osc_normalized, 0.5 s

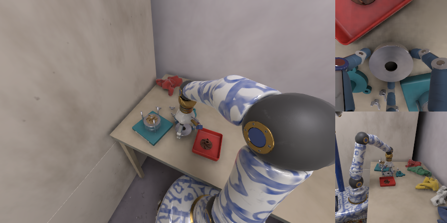R 399 137 20, 1 0 -100, -24 97 -1, 88, tips 0 -53 147, 44 26 147, -45 26 147. Base. Camera 19 163 554, 67 10 -73, 15 -99 0

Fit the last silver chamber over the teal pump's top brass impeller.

[0.000, 0.000, 0.000, 0.000, 0.000, 0.000, 0.10, 0.000, 0.127, -0.022, -0.144, -0.083, -0.037, 0.161, -0.092, -0.037, 0.000, 0.000, 0.000]
